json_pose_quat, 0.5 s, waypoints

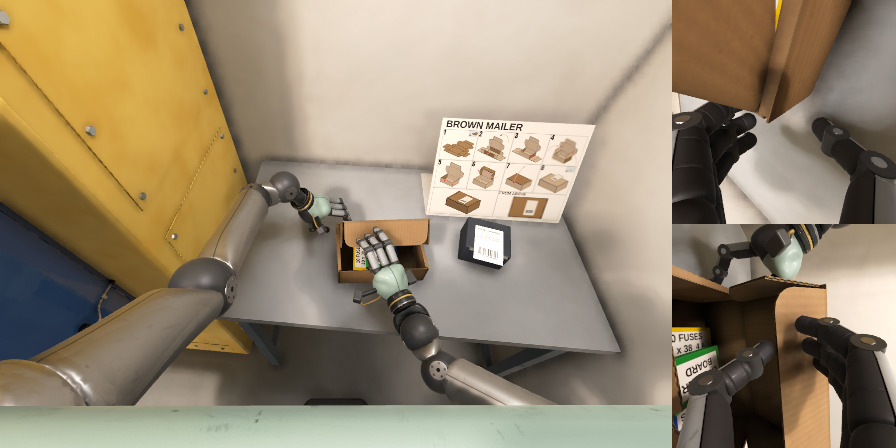R 518 -82 1002, 92 38 -4, 4 1 100, 24, tips 0 -18 144, 23 19 146, 0 24 147, -23 36 149. L 660 2 898, 14 -53 -84, -22 81 -54, 52, tips 0 36 145, 23 -34 146, 0 -34 146, -23 -34 147. Base. Head 0 54. Camera 126 -1 1643, 58 0 -81, 0 -100 0
{"right": {"position": [0.518, -0.082, 1.002], "rotation": [0.383, 0.403, 0.597, 0.579], "gripper": 0.024, "thumb": [0.000, -0.018, 0.144], "index": [0.023, 0.019, 0.146], "middle": [0.000, 0.024, 0.147], "ring": [-0.023, 0.036, 0.149]}, "left": {"position": [0.660, 0.002, 0.898], "rotation": [0.035, -0.128, 0.950, -0.282], "gripper": 0.052, "thumb": [0.000, 0.036, 0.145], "index": [0.023, -0.034, 0.146], "middle": [0.000, -0.034, 0.146], "ring": [-0.023, -0.034, 0.147]}, "base": [0.000, 0.000, 0.000], "head": [-0.002, 0.949]}

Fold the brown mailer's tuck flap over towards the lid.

{"right": {"position": [0.508, -0.080, 1.034], "rotation": [0.366, 0.415, 0.608, 0.569], "gripper": 0.055, "thumb": [0.000, -0.036, 0.145], "index": [0.023, 0.035, 0.147], "middle": [0.000, 0.036, 0.146], "ring": [-0.023, 0.028, 0.143]}, "left": {"position": [0.658, 0.000, 0.897], "rotation": [0.034, -0.122, 0.951, -0.283], "index": [0.023, -0.035, 0.146]}, "head": [-0.004, 0.950]}
